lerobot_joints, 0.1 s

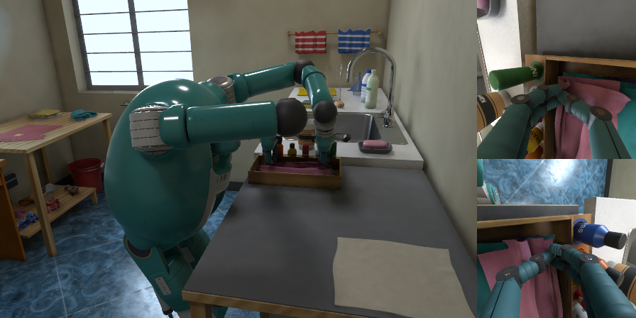R joints 113 10 -83 107 75 -53 33, 232 255 45, -4 50 -87, -4 87 50, 0, tips 0 -13 143, 12 -3 145, -12 -1 143. L joints 106 63 -92 116 -93 102 -13, 420 269 49, -2 51 -86, 5 -86 -51, 0, tips 0 10 145, 12 -1 145, -12 -3 146. Torso joints 451. Base. Camera 516 -1000 524, -29 89 -35, 95 30 -4
{"right_j1.pos": 112.7, "right_j2.pos": 9.7, "right_j3.pos": -82.8, "right_j4.pos": 106.5, "right_j5.pos": 75.1, "right_j6.pos": -53.0, "right_j7.pos": 33.3, "right_grip.pos": 0, "right_thumb_x.pos": 0.0, "right_thumb_y.pos": -13.3, "right_thumb_z.pos": 143.1, "right_index_x.pos": 11.5, "right_index_y.pos": -3.3, "right_index_z.pos": 144.9, "right_middle_x.pos": -11.5, "right_middle_y.pos": -1.4, "right_middle_z.pos": 143.0, "left_j1.pos": 105.6, "left_j2.pos": 62.8, "left_j3.pos": -91.8, "left_j4.pos": 115.8, "left_j5.pos": -93.0, "left_j6.pos": 102.1, "left_j7.pos": -12.6, "left_grip.pos": 0, "left_thumb_x.pos": 0.0, "left_thumb_y.pos": 10.1, "left_thumb_z.pos": 144.7, "left_index_x.pos": 11.5, "left_index_y.pos": -1.3, "left_index_z.pos": 145.5, "left_middle_x.pos": -11.5, "left_middle_y.pos": -2.6, "left_middle_z.pos": 146.0, "t1.pos": 451.4, "forward.pos": 0.0, "left.pos": 0.0, "turn_left.pos": 0.0}

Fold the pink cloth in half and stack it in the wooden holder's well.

{"right_j1.pos": 110.6, "right_j2.pos": 10.4, "right_j3.pos": -83.3, "right_j4.pos": 107.8, "right_j5.pos": 71.4, "right_j6.pos": -50.9, "right_j7.pos": 34.6, "right_grip.pos": 0, "right_thumb_x.pos": 0.0, "right_thumb_y.pos": 1.4, "right_thumb_z.pos": 136.2, "right_index_x.pos": 11.5, "right_index_y.pos": -16.1, "right_index_z.pos": 137.7, "right_middle_x.pos": -11.5, "right_middle_y.pos": -9.5, "right_middle_z.pos": 138.5, "left_j1.pos": 106.6, "left_j2.pos": 60.8, "left_j3.pos": -94.7, "left_j4.pos": 115.0, "left_j5.pos": -93.4, "left_j6.pos": 102.5, "left_j7.pos": -11.4, "left_grip.pos": 0, "left_thumb_x.pos": 0.0, "left_thumb_y.pos": -9.1, "left_thumb_z.pos": 134.3, "left_index_x.pos": 11.5, "left_index_y.pos": 13.1, "left_index_z.pos": 137.6, "left_middle_x.pos": -11.5, "left_middle_y.pos": 12.4, "left_middle_z.pos": 138.2, "t1.pos": 453.1, "forward.pos": 0.0, "left.pos": 0.0, "turn_left.pos": 0.0}
